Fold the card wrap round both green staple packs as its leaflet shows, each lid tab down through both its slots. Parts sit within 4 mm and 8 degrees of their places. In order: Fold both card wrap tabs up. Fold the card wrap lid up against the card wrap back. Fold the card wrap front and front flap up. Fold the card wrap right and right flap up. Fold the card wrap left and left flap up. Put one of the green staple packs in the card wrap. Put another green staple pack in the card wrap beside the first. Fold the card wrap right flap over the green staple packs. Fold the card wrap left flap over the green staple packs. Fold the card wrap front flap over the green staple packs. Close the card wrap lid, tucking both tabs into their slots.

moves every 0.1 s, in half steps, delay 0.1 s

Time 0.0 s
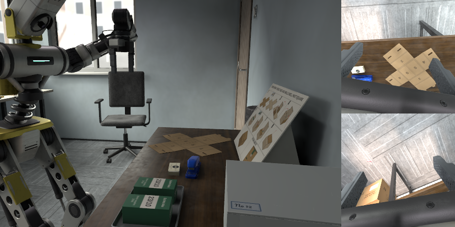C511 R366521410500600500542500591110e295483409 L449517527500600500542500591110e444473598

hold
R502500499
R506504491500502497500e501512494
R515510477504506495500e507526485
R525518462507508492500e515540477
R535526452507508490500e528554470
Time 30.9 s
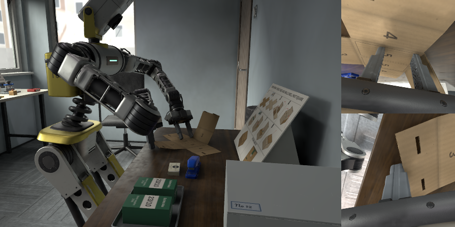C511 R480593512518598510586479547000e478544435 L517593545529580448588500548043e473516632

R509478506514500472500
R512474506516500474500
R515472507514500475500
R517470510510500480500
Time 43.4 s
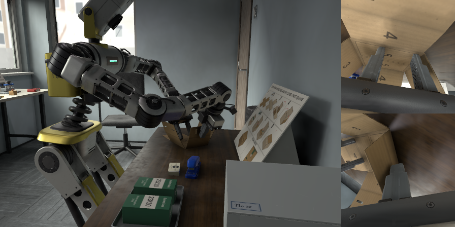C511 R531580510477587543542549423000e483541447 L517593545529580447588500548042e473516632

R518478467494470485500 L472454543506512498489
R510450480500440476500 L467456549512526496500
R505436489503426473500e519460506 L469470540521548495500
R500438497501426474500e517464510 L477488529529566492500
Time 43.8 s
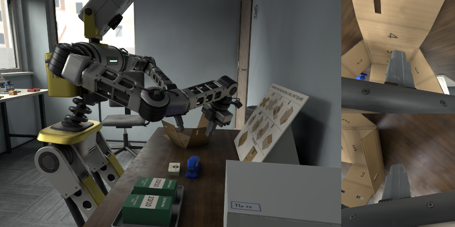C511 R535573501479592533569538439000e487533446 L510584555523584450594495535000e461509638

R490454520501426474500 L482498526533574491500
R477472544503424473500e511472512 L482500526533576491500
R471486556503426473500e508480514 L482502526533576491500
R469496560503426473540e506488518 L483502525532574489500
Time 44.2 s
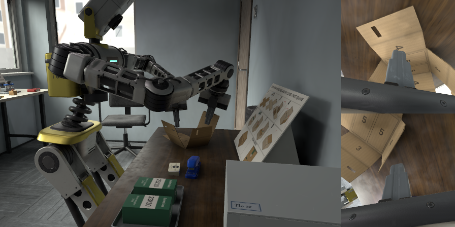C511 R532564507482596523597521488000e489527448 L505583561504593464597487478000e465509636

R468502561504426475500e505496524 L482504523532574489500
R471506558502430476500e502502526 L480504524535574490500
R475538548501450482500 L480506527535572490500
R480572537503472490500 L481510529529566492500
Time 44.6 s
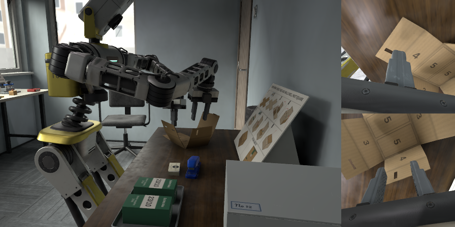C511 R526565520490598517591503540040e490528454 L501584566498599489568493427000e471509634

R488596524502488496500 L481524529516540495500
R492602513 L483534527506514498500
R496586508 L490524517
R496562505 L496508505
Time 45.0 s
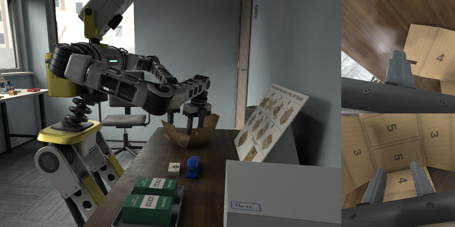C511 R523584524491598517588500548040e487535456 L498588571500600500547500412000e470510634

R500538503
R500524500
R500516500
R500512500
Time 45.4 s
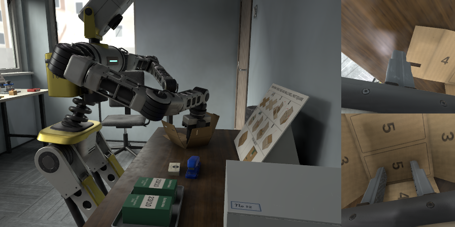C511 R523593525491598517588500548040e485539457 L497589572500600500547500412000e469510634

R500512500
hold
hold
L503514500
L504526499e514500492
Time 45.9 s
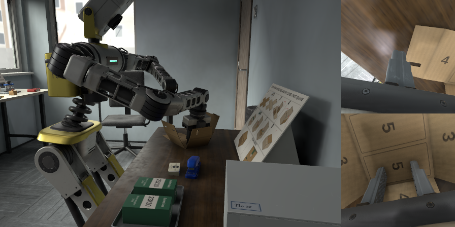C511 R523594525491598517588500548040e485539457 L497589572500600500547500412000e470511634

L503526498
L505520496
L505512494500498500500
L507504490
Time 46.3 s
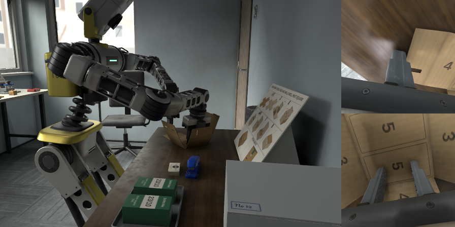C511 R523594525491598517588500548040e485539457 L498594572500600500547500412000e472511633

L506498491492500496500
L504492495483500490500
L502484496476500488500
L504476495476500488500
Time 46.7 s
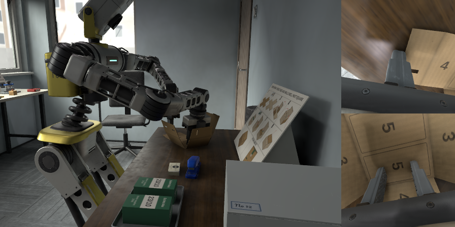C511 R523594525491598517588500548040e485539457 L498594570503600494548493413000e470511634

L505472494476500488500
L506470491479500488500
L506470488483500490500
L508470487485502493500
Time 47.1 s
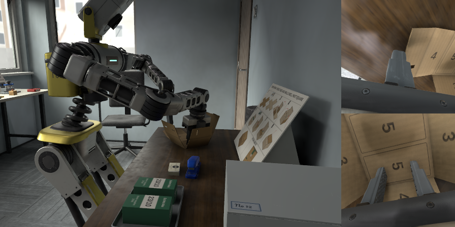C511 R523594525491598517588500548040e485539457 L499587569513596476546473416000e456508639

L508468484489500495500
L508474484
L502502499
L495530511503502500500
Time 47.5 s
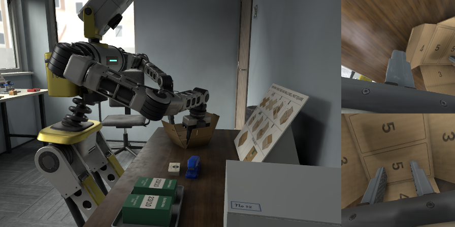C511 R523594525491598517588500548040e485539457 L500582567516594471545467417000e454507640

L492542516508500504500
L493542515510500507500
L493534515518500511500
L493522515525500514500
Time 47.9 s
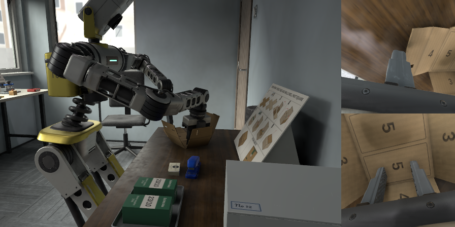C511 R523594525491598517588500548040e485539457 L499589569514596475546472416000e456508639

R499512498 L495518511528500514500
L499518506524500512500
L500512503515500507500
hold
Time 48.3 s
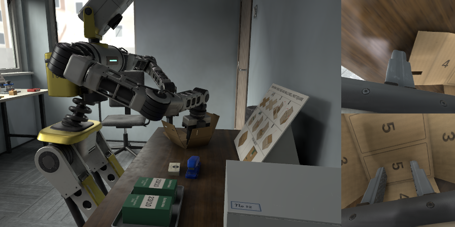C511 R523594525491598517588499548040e485539457 L498594572503600495548494412000e468511635

hold
hold
L504502492
L508504487498500501500
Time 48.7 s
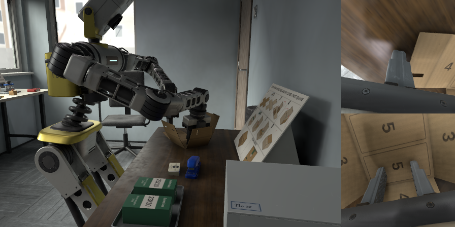C511 R523594525491598517588499548040e485539457 L498594572503600496548495412000e468511635

L506500491490498497500
L502496496483498490500
L502492496476500488500
L504490495473502487500
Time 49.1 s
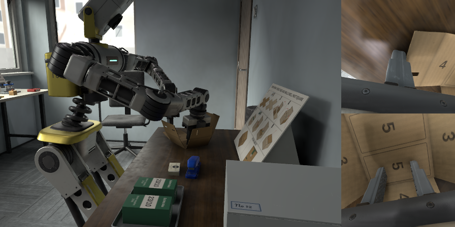C511 R523594525491598517588499548040e485539457 L499594570506599489548487413000e466511636

L505484494472500486500
L506482491471500484500
L506478488474500484500
L508476487476500488500
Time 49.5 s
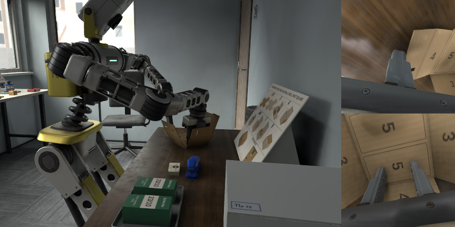C511 R523594525491598517588499548040e485539457 L499591568517593469545464418000e454508640

L508474484480500490500
L510472483484500492500
L512470479489500495500
L515470477
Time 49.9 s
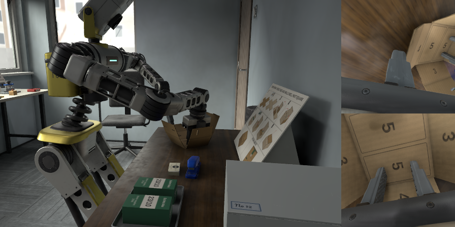C511 R523594525491598517588499548040e485539457 L501585565525586455541449425000e448506641

L518474470499500498500
L518478467496500498500
L520486466492500496500
L520496463491500494500
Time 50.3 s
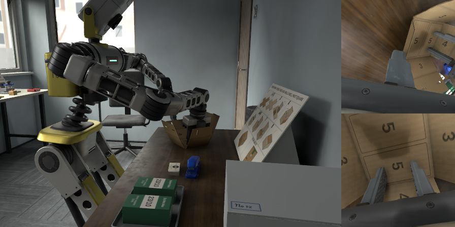C511 R523594525491598517588499548040e485539457 L504579559526584452540446426000e452507640

L520506466497500500500
L517512473505500504500
L515516477511500505500
L514518478512500506500e556506479
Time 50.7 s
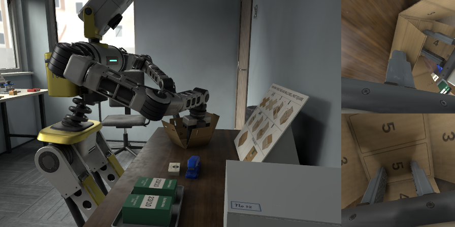C511 R523594525491598517588499548040e485539457 L508579552527583451540444427000e460509638

L515516477500500500500
L516514474487500492500
L514514475480500490500
L514516475479500491500
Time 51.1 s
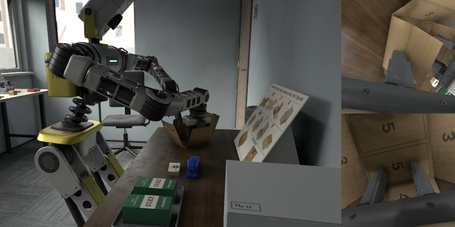C511 R523594525491598517588499548040e485539457 L512582546527583451539444427000e469511635

L512518479480500490500
L510518483483500490500
L505510489489500495500
L502504496
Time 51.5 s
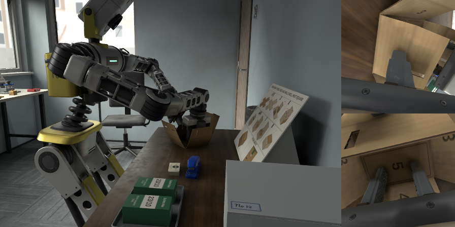C511 R523594525491598517588499548040e485539457 L514586541534571438534430438000e469514634

hold
hold
L494490512514500505500
L487480527527500513500
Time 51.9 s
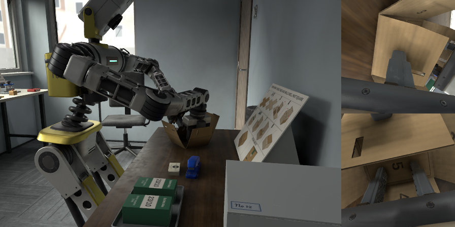C511 R523594525491598517588499548040e485539457 L514586541534571438534429438000e469514634

L479480540530500518500
L474482549529500516500
L468484555520500510500
R499508498 L468488558509500506500
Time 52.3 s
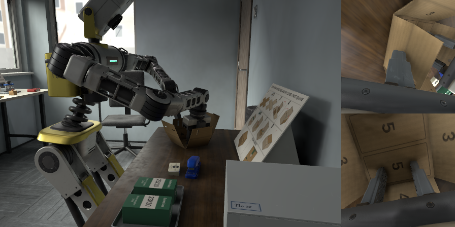C511 R523594525491598517588499548040e485539457 L510582549525585454541447425000e467510635

R499484498 L471498558506500505500
R500450497 L476504555509500506500
R505410494 L490490561508500504500
R508392484500502500500e518458487 L507472571504500502540
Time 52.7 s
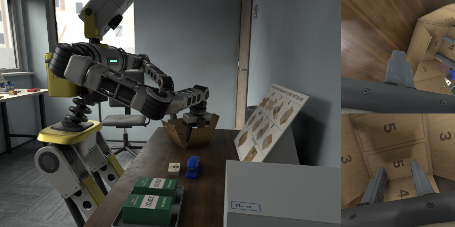C511 R523589525491598517588500548040e486537456 L503580561522589460543455422000e454507640

R522400459498506501500e515460479 L517464574501500502540
R535420430496512501540 L517466571500500500540
R535446405494516499540 L514472559500500500518
R523468392494518499540 L509480543e472502503
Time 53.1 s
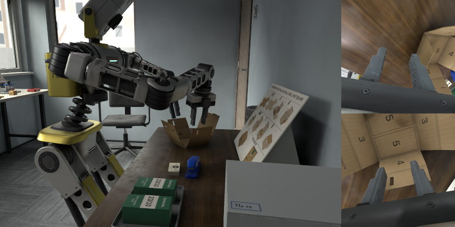C511 R528568516492598516590500543045e489528450 L506573577521590461544456421040e440505642

R494486386494520499534 L505490521e486504501
R466500386494520499500e466494392 L502498506e496504501
R450506388493518500500e454490390
R444508390494518502500e441504399
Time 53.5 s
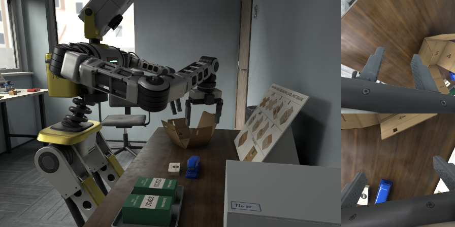C511 R527563492496599513596500530110e485526430 L507571583521590461544456421046e436505642

R443510391494520502500e433506405
R444510390493520500500e425504411
R444510390493518500500e420498417
R444510390496518501500
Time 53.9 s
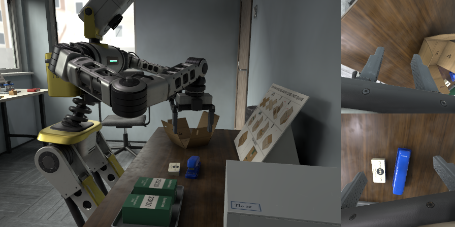C511 R515565467498600509599501515110e471527409 L507571583521590461544456421046e436505642

R444510390496518501500
R444508390493520500500
R444508392493520500500
R446510391493518500500
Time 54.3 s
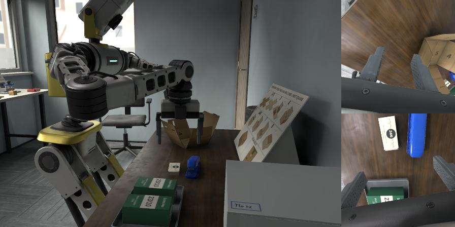C511 R503567442499600505600501501110e450523393 L507571583521590461544456421046e436505642

R444510390494518499500
R446510396496518501500
R461518422496512501500
R477526452497506500500
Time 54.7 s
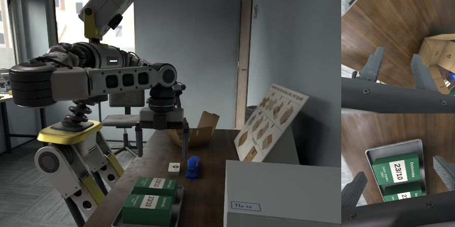C511 R491569419500600501599500487110e427515384 L507571583521590461544456421046e436505642

R489518478
R497506492
hold
hold
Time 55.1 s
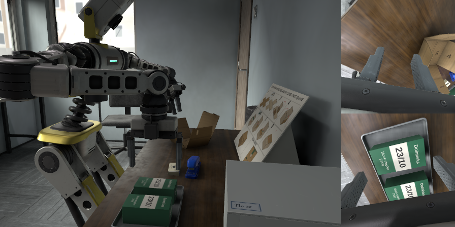C511 R488572412500600500599500484110e422513384 L507571583521590462544456421046e436505642

R500512500
R501524502
R501536502
R501544502
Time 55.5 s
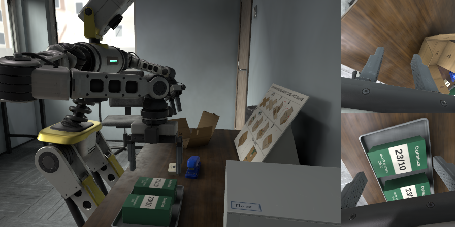C511 R488577412500600500599500484110e422514384 L507571583521590462544456421046e436505642

R501548502
R501546502
R500538500
R499526498
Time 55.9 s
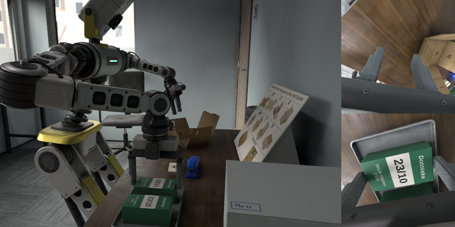C511 R488586413500600500599500484110e423516384 L507571583521590462544456421046e436505642

R500514500
hold
hold
R500500500500500500460
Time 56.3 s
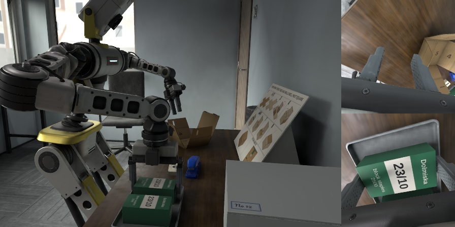C511 R488589412500600500599500484110e424518384 L507571583521590462544456421046e436505642

R500500500500500500460
R500500500500500500460
R500500500500500500490
R500500500500500500490
R500500500500500500490
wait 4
R500470500
R501438502
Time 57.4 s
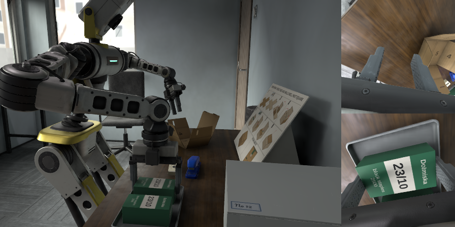C511 R488589412500600500599500484104e424518384 L507571583521590462544456421046e436505642

R507410512
R515400531500498500500
R533424562501488502500
R549458591501480502500
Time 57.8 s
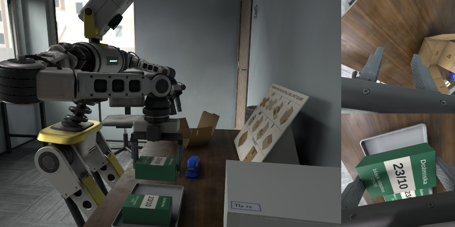C511 R490571416501600500599499485104e425515384 L507571583521590462544456421046e436505642

R557480605500476500500
R557488609499476498500
R557492609500478500500
R557492609500476500500e608500560
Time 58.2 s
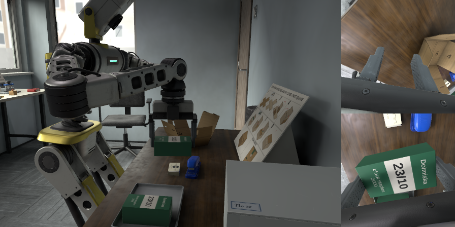C511 R501565437500600500600500501104e447523391 L507571583521590462544456421046e436505642

R557492609502476499500e598490563
R557490609502476499500e593478571
R557492609500476500500e587478578
R557492609500478497500
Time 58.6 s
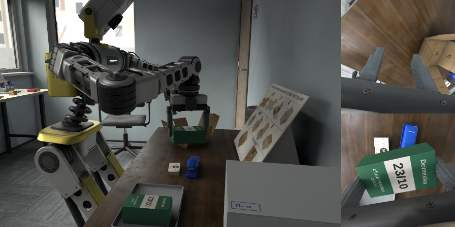C511 R514564462499600500598501519104e470522406 L507571583521590462544456421046e436505642

R556492610502476499500
R556490608502476499500
R553492610502476499500
R545492613502478499500
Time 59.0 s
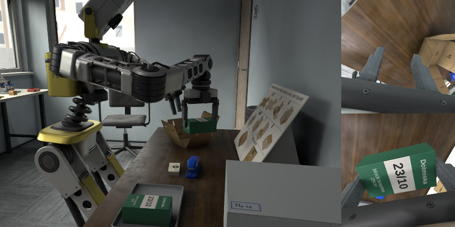C511 R526562486499600499593501537104e485519427 L507571583521590462544456421046e436505642

R518496616502484499500
R489498617502492499500
R464498613
R448500609
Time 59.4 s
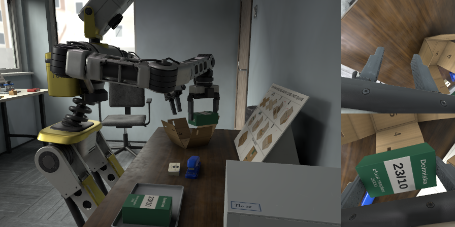C511 R529561514500600500588501548104e493516455 L507571583521590462544456421046e436505642

R442510607
R446520599
R462534570
R480544537
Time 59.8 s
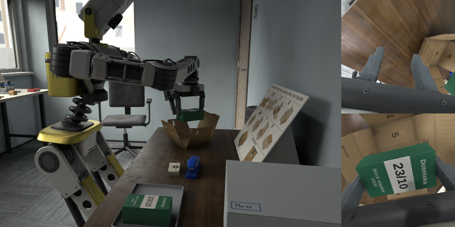C511 R518563534500600500588500547104e492517467 L507571583521590462544456421046e436505642

R492530513
hold
hold
hold
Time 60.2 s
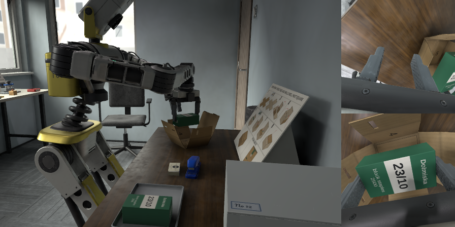C511 R515570539500600500588500547104e491520471 L507571583521590462544456421046e436505642

R502512499
R500526500e496520505
R500538500
R498546501
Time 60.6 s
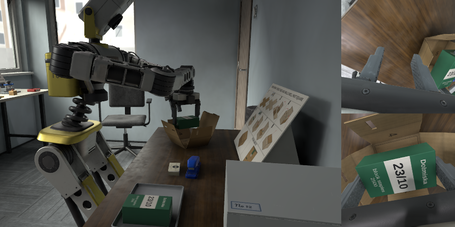C511 R515574539500600500588500548104e490522471 L507571583521590462544456421046e436505642

R500550500
R500550500
R500540500
R500528500
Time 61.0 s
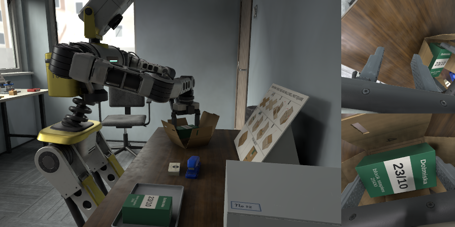C511 R515585539500600500588500547104e489527472 L507571583521590462544456421046e436505642

R500518500
R498512501
R500508500
R500506500500500500510
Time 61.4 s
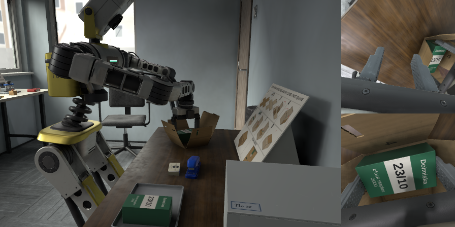C511 R515589539500600500588500548104e488530472 L507571583521590462544456421046e436505642

R500504500
hold
hold
hold
R502470499
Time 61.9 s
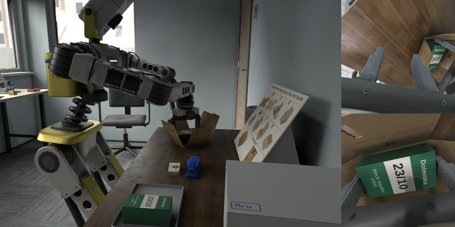C511 R515589539500600500588500548110e488530472 L507571583521590462544456421046e436505642

R504438495
R512412479
R521404457500502500500
R537424429500508500500
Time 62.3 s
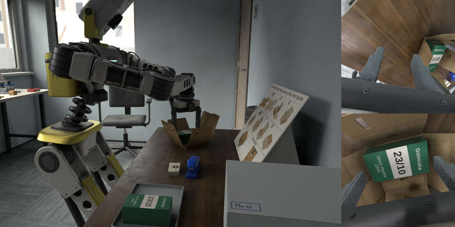C511 R517575536500600500588500547110e491521467 L507571583521590462544456421046e436505642

R551454403498512501500e507484428
R557472392498514501500
R552480388500516500500
R528486383500516500500
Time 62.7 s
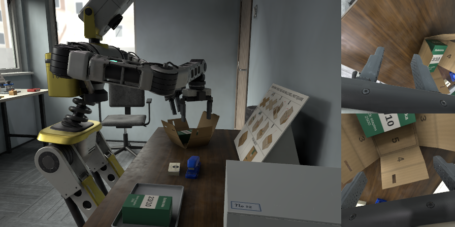C511 R527565518500600500591500540110e492519455 L507571583521590462544456421046e436505642

R500492378500514500500
R474500380498514501500
R457506383498514501500
R450508383500514500500
